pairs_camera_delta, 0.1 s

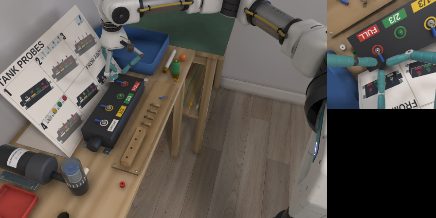R -155 -106 997, -2 68 73, -97 17 -17, 20, tips 0 -16 168, 14 8 167, -14 8 168. Base. Camera 741, 1 -68 -73

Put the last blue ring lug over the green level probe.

position x=+40 y=+10 z=+1 rotation rx=+0.6 ry=-7.8 rz=-7.8 grip=+1 thumb thumb_x=+0 thumb_y=+0 thumb_z=+0 index index_x=-1 index_y=+0 index_z=+0 middle middle_x=+1 middle_y=+0 middle_z=+0 | base forward=+0 left=+0 turn_left=+0.0
